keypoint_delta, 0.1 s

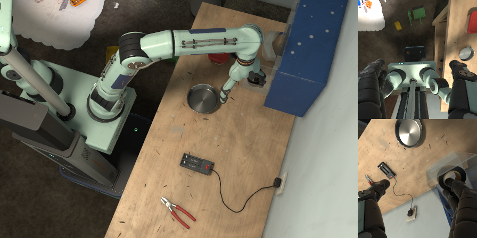R 159 1247 577, 1 98 -17, 87 7 48, 136, tips 0 -80 177, 15 78 178, -15 78 178. L -417 1061 948, 0 100 0, 94 0 -35, 152, tips 0 92 177, 15 -91 178, -15 -91 178. Camera 1570, -6 94 35, 100 6 0

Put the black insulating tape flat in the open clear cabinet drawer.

R500507500497500498505500502i500500501m500500500 L500500500
